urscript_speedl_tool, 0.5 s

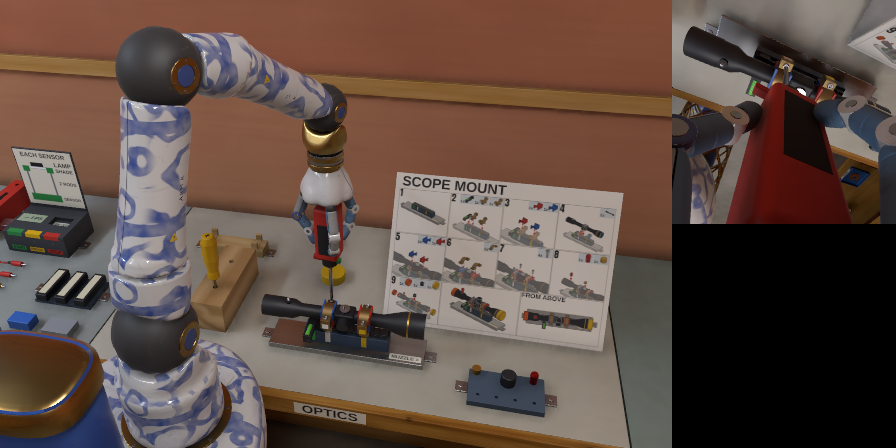R -32 681 928, 0 100 -2, 94 0 -33, 42, tips 0 -25 146, 26 17 146, -25 17 146. Base. Camera 915, -2 57 82, 100 3 0

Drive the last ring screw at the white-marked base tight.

speedl(in_tool([-0.001, -0.001, 0.001, -0.01, 0.01, 0.02]), a=5)
rq_move(207)
set_thumb([0.000, 0.000, 0.000])
set_index([0.000, 0.000, 0.000])
set_middle([0.000, 0.000, 0.000])
set_base([0.000, 0.000, 0.000])
